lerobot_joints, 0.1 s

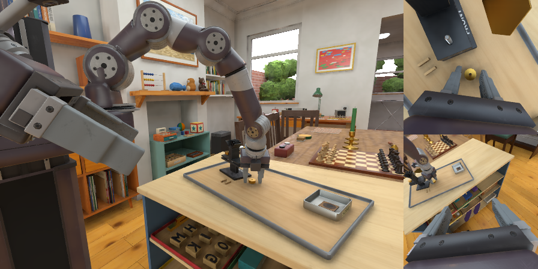R joints -20 -2 45 119 123 40 21, 372 53 277, 36 70 -62, 88 -47 -3, 94. L joints 50 49 46 61 -52 27 -60, 281 577 27, -21 31 -93, 84 54 -1, 42. Torso joints 748. Base. Camera 586 -56 326, -65 74 -18, 76 65 -3
{"right_j1.pos": -19.7, "right_j2.pos": -2.0, "right_j3.pos": 45.4, "right_j4.pos": 118.5, "right_j5.pos": 123.2, "right_j6.pos": 40.4, "right_j7.pos": 21.4, "right_grip.pos": 100, "left_j1.pos": 50.0, "left_j2.pos": 48.5, "left_j3.pos": 46.3, "left_j4.pos": 61.4, "left_j5.pos": -52.0, "left_j6.pos": 27.1, "left_j7.pos": -59.9, "left_grip.pos": 45, "t1.pos": 748.4, "forward.pos": 0.0, "left.pos": 0.0, "turn_left.pos": 0.0}

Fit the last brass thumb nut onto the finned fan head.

{"right_j1.pos": -19.7, "right_j2.pos": -2.0, "right_j3.pos": 45.4, "right_j4.pos": 118.5, "right_j5.pos": 123.2, "right_j6.pos": 40.4, "right_j7.pos": 21.4, "right_grip.pos": 100, "left_j1.pos": 50.0, "left_j2.pos": 48.5, "left_j3.pos": 46.3, "left_j4.pos": 61.4, "left_j5.pos": -52.0, "left_j6.pos": 27.1, "left_j7.pos": -59.9, "left_grip.pos": 40, "t1.pos": 748.4, "forward.pos": 0.0, "left.pos": -0.2, "turn_left.pos": 0.0}
